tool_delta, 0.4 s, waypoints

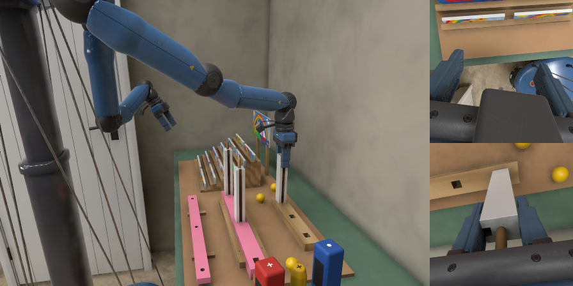R 241 377 961, -1 100 0, -14 0 99, 40. L -233 314 1348, 50 86 -6, -11 0 -99, 94. Base. Camera 581, -1 29 96, 100 3 0

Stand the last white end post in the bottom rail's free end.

R500499483500499500490 L500500500 B500500500
